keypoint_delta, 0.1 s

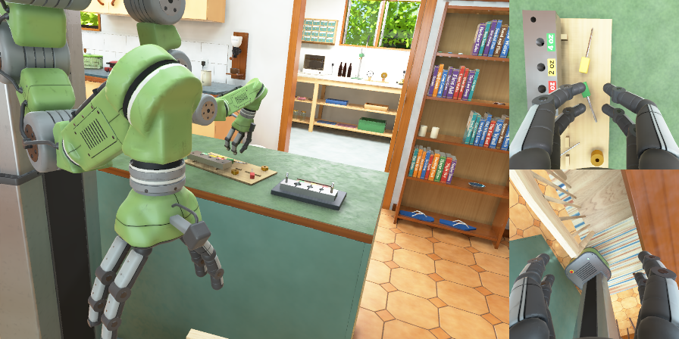R -92 308 370, 2 100 -1, -73 1 -69, 126, tips 18 -74 147, 18 74 147, -18 74 147, -18 -74 147. L -44 406 1393, -24 96 16, 58 0 82, 25, tips 18 20 147, 18 -21 147, -18 -21 147, -18 20 147. Base. Camera 474, 3 33 94, 100 -8 0

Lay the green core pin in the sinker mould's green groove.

R500500500501500499501501500 L499501499489498499493497496i500500500m500500500r500500500 B500500500
